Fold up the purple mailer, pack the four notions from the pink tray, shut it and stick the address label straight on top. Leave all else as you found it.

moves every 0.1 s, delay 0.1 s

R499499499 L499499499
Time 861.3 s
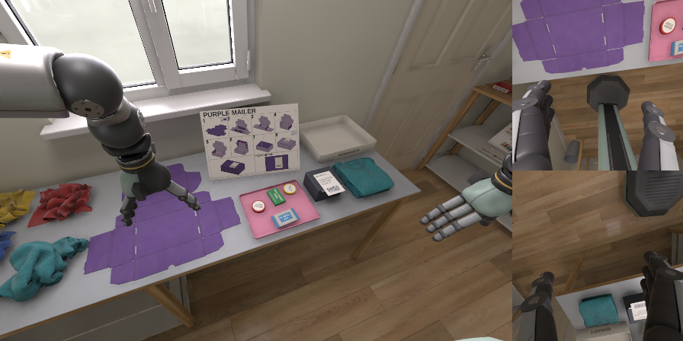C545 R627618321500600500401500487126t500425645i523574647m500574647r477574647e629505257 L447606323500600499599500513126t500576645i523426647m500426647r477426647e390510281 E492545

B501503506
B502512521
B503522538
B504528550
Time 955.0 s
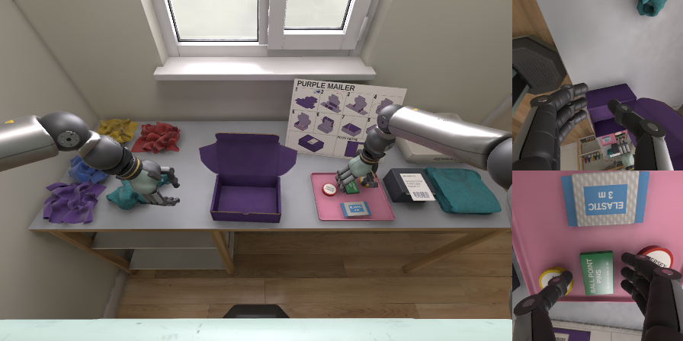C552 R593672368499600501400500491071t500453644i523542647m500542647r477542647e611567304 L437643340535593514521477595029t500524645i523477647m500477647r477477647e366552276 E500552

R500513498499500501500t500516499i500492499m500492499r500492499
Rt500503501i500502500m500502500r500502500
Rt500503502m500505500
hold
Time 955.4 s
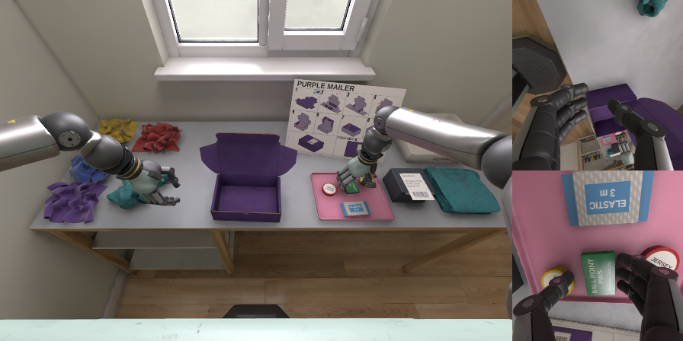C552 R594672368503600501400503492068t500454644i523540647m500540647r477540647e610567305 L437643340535593514521477595029t500524645i523477647m500477647r477477647e366553276 E500552

hold
Rt500504502
R501507497499499504500t500505502
R500500497499500503500t500506502e502496499
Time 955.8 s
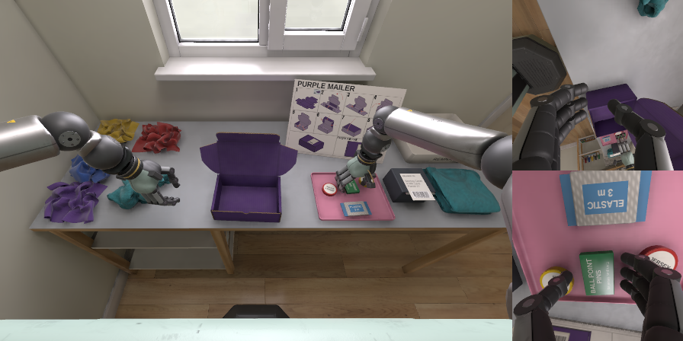C552 R594672368503600501400503491070t500454645i523542647m500542647r477542647e611567305 L437643340535593514521477595029t500524645i523477647m500477647r477477647e366553276 E500552

R500497494
R499498490499499505500t500505501
R500503489499499505500t500504500
R500511492
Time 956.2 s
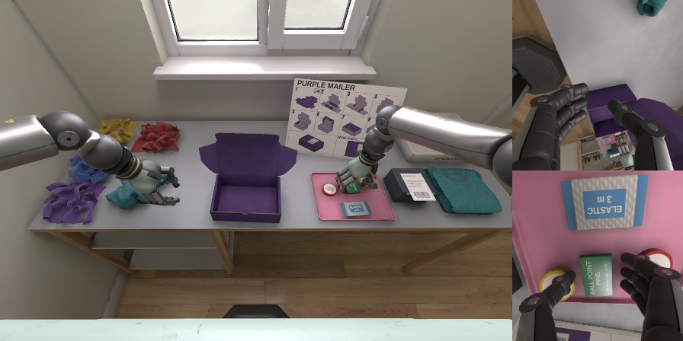C552 R593673365499600500400499491065t500459646i523542647m500542647r477542647e613565303 L437642339535593514521478595029t500524645i523477647m500477647r477477647e365552275 E500552

R501511496t500500499
R500505499t500498499
Rt500497499
Rt500496500
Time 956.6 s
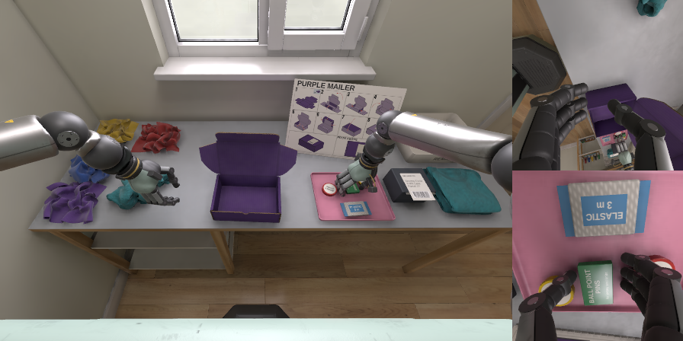C552 R593674365498600500400498491065t500459645i523541647m500541646r477541647e613567303 L437642340535593514521477595029t500524645i523477647m500477647r477477647e365552275 E500552

Rt500496500r500501500
Rt500503500i500497500m500497500r500497500
R501502499t500508500i500493500m500493500r500493500
Rt500511500i500490500m500490500r500490500
Rt500512500i500488500m500488500r500488500
R500501498t500512500i500488500m500488500r500488500
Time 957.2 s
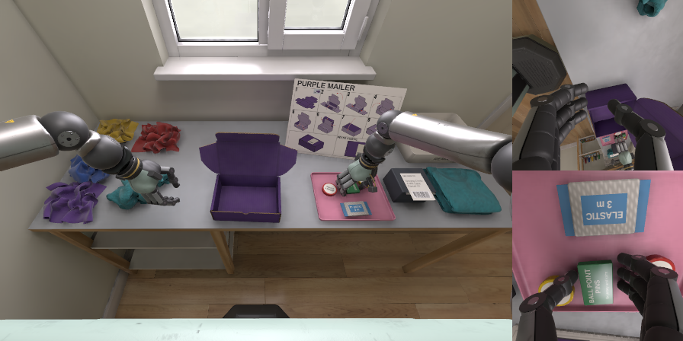C552 R593674365498600500400498491052t500464645i523534647m500533647r477533647e613567303 L437643340535593514521478595029t500524645i523477647m500477647r477477647e365552275 E500552

R500501498t500504500i500498500m500498500r500498500
Rt500508498i500499499m500498499r500498499
Rt500512497i500499499m500496499r500497499
Ri500497499
Rt500511498i500495500m500493499r500494499
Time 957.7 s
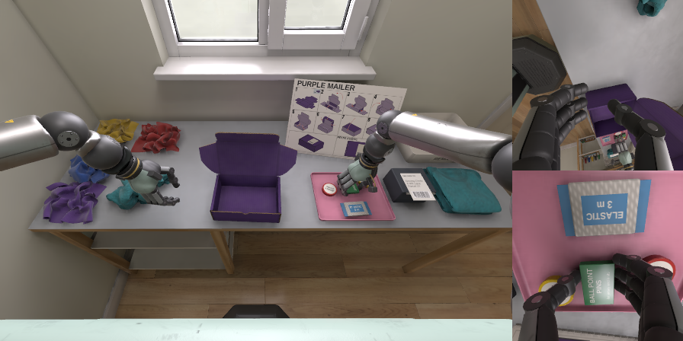C552 R593674365498600500400498491046t500468644i523530646m500531646r477531646e613567302 L437642339535593514521478595029t500524645i523477647m500477647r477477647e365552275 E500552

hold
R500493498
R500480498501500500500i500496499
R500465499503500499500
R499455498505500499500
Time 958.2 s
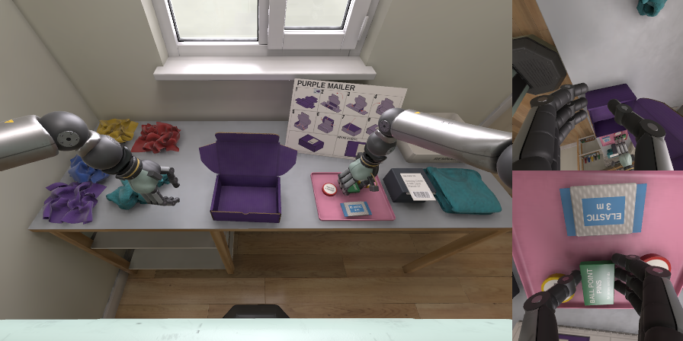C552 R593668364499600501400499491046t500468645i523529646m500531646r477531646e616562300 L437642339535593514521478595029t500524645i523477647m500477647r477477647e365552275 E500552

R494455496505501499500
R486461494505501499500
R472472490504501500500
R458484485502502501500e495494506
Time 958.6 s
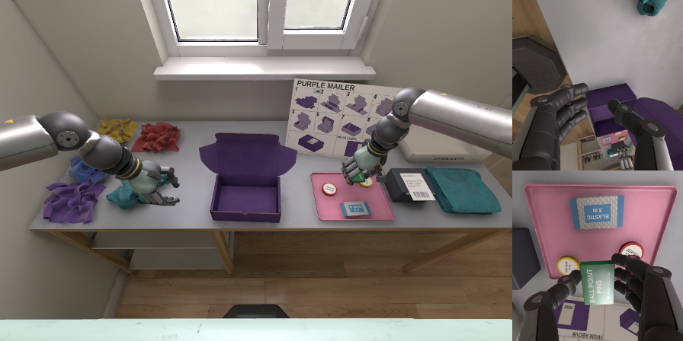C552 R588650363500600509400501492046t500468645i523529646m500531646r477531646e622556296 L437642339535593514521478595029t500524645i523477647m500477647r477477647e365552275 E500552

R447492481500503501500e487497513
R441496478500503501500e481497518
R437498477500503502500e476496521
R437499477500503502500e470496524
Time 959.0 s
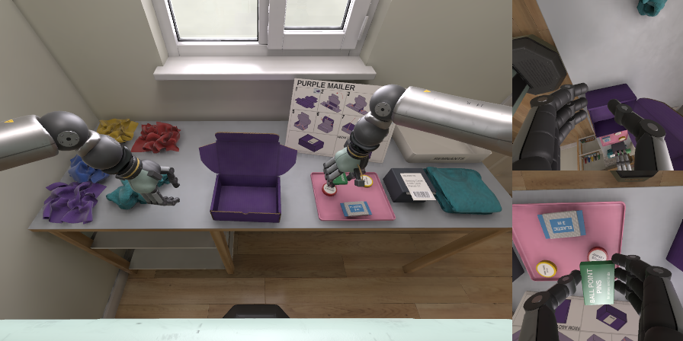C552 R565647355500599510400500496046t500468645i523529646m500531646r477531646e615554302 L437643339535593514521478595029t500524645i523477647m500477647r477477647e365552275 E500552

R437500478499503502500e465493526
R440500481499503501500e460495526
R440499485499503501500e455493526
R441499490499502501500e451492524
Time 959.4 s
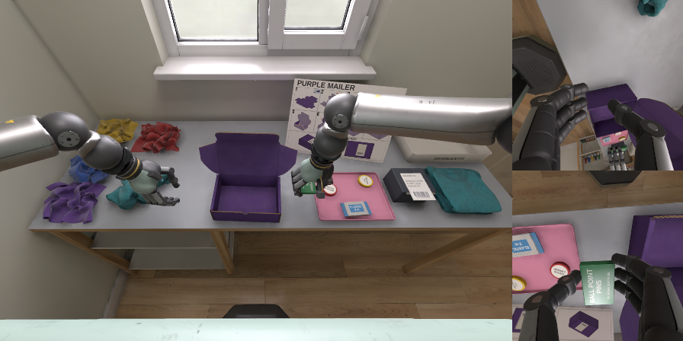C552 R534647345498600509400498501046t500468645i523529646m500531646r477531646e599551313 L437643339535593514521478595029t500524645i523477647m500477647r477477647e365552275 E500552

R443500494498501500500e447497521
R446501498497501500500e448503517
R447501501497501500500e446499513
R448500503497501500500e442492509
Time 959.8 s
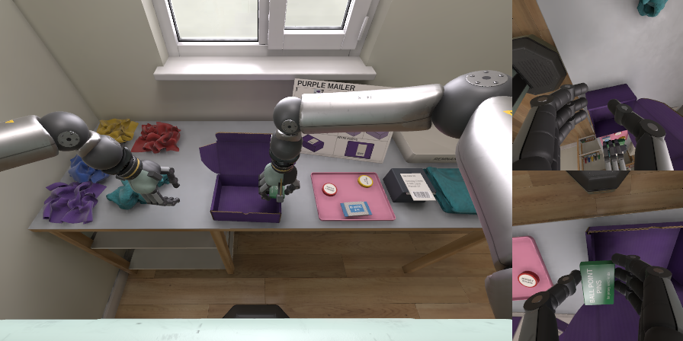C552 R512647344499600506400498503046t500468645i523529646m500531646r477531646e575549320 L437642339535593514521478595029t500524645i523477647m500477647r477477647e366552275 E500552

R450502503498500500500
R456506503498500499500
R465513502
R474519502499500500500
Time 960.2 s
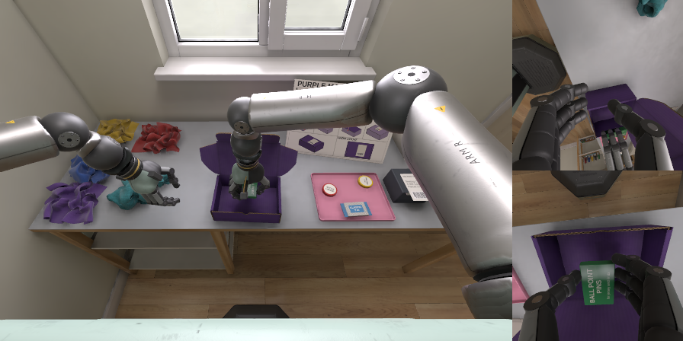C552 R490651346500600501400500504046t500468645i523529646m500531646r477531646e553552321 L437643339535593514521478595029t500524645i523477647m500477647r477477647e366552275 E500552

R485526501
R494533499
R499535499
R501534499
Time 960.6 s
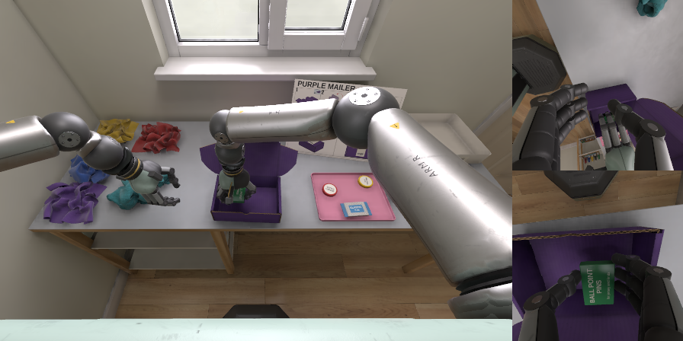C552 R484666346500600500400500504046t500468645i523529646m500531646r477531646e545561320 L437643339535593514521478595029t500524645i523477647m500477647r477477647e366552275 E500552

R500527499
R501519499
R502510499
R501503499
